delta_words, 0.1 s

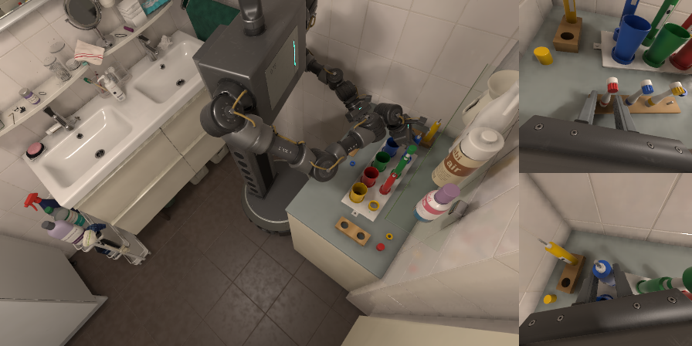R 474 946 586, 65 74 -17, -25 0 -97, 27. L 355 1067 760, 50 62 -61, -78 0 -63, 29. Base. Camera 1093, -14 88 46, 99 16 0

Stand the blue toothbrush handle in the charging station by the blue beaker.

R right 5 down 6 near 2 tipaway 0 close 6 L right 0 B500500500
